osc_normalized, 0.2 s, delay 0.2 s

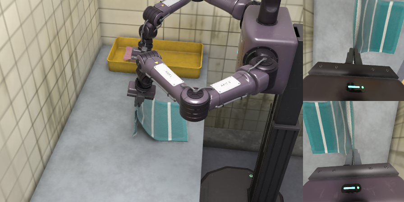R 571 -86 202, 15 28 -95, 97 12 20, 4. L 544 132 201, 22 -23 -95, -97 -12 -20, 4. Base. Camera 309 1381 1266, 11 -76 -64, -99 -14 0

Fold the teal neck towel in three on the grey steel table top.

[-0.149, -0.015, -0.010, 0.006, -0.058, 0.000, 1.00, -0.153, -0.016, -0.008, 0.002, -0.058, 0.000, 1.00, 0.000, 0.000, 0.000]
